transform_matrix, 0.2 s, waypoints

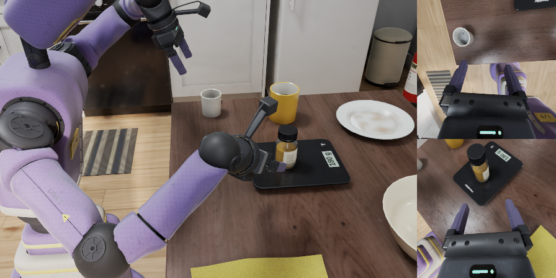R 497 -120 127, 51 61 -60, 76 -65 0, 68. L 353 179 210, 38 3 -93, -19 -97 -11, 68. Camera 371 -686 585, 3 82 -58, 100 -6 -3
right matrix: 0.390 0.764 0.515 0.497 0.458 -0.646 0.611 -0.120 0.799 -0.002 -0.602 0.127; gripper: 0.068
left matrix: 0.905 -0.195 0.378 0.353 -0.223 -0.974 0.033 0.179 0.362 -0.114 -0.925 0.210; gripper: 0.068

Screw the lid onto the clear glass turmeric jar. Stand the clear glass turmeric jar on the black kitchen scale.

right matrix: 0.395 0.766 0.508 0.496 0.471 -0.643 0.604 -0.123 0.789 0.001 -0.615 0.130
left matrix: 0.905 -0.195 0.378 0.352 -0.223 -0.974 0.032 0.179 0.362 -0.113 -0.925 0.210
